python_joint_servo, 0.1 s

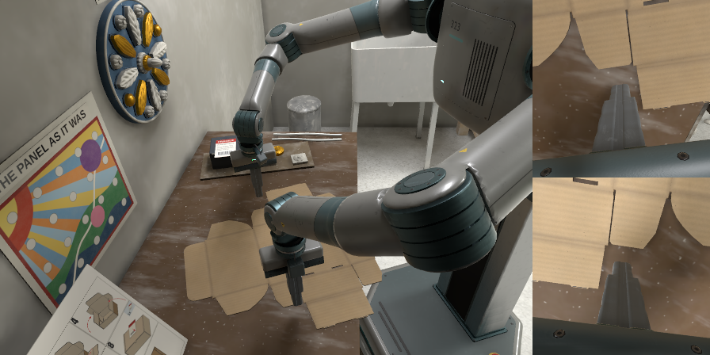R joints 72 41 -98 97 72 -75 -30, 588 -252 57, -1 -6 -100, 100 -1 -1, 0. L joints 87 26 -121 95 83 -61 -18, 591 159 58, -1 6 -100, -100 1 1, 0. Torso joints 825. Base. Camera 709 668 820, -13 -78 -61, -97 24 -10
right.servo_j([1.259, 0.712, -1.714, 1.689, 1.260, -1.317, -0.516])
right.gripper.move(0.000)
left.servo_j([1.519, 0.453, -2.120, 1.655, 1.443, -1.065, -0.323])
left.gripper.move(0.000)
torso.move(0.825)
base.move(0.000, 0.000, 0.000)

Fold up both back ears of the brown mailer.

right.servo_j([1.208, 0.679, -1.730, 1.619, 1.211, -1.269, -0.526])
left.servo_j([1.459, 0.421, -2.139, 1.582, 1.407, -1.021, -0.329])
torso.move(0.824)
